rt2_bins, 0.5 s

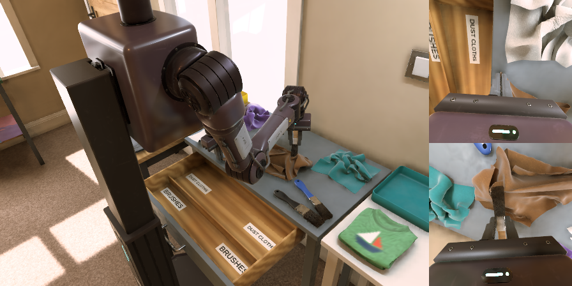R 536 -75 883, 11 1 -99, -60 80 -6, 21. L 320 128 818, 8 0 -100, 100 0 8, 2. Base. Camera -241 -683 1613, 45 67 -59, 78 -61 -10

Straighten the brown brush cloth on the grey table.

0 132 123 132 127 127 127 220 128 128 128 127 128 128 249 128 128 128
